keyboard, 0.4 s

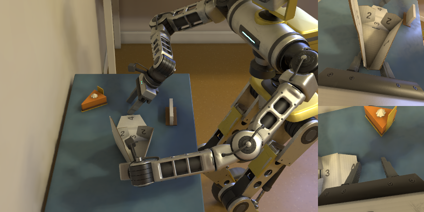R -98 1053 1286, -58 81 -7, -12 0 99, 56. L -64 1052 984, -11 67 74, 99 -1 15, 44. Base. Camera 1835, 0 63 77, 100 0 0

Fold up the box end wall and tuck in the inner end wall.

R> d1 r34 s21 k12 l6 L> r1 w1
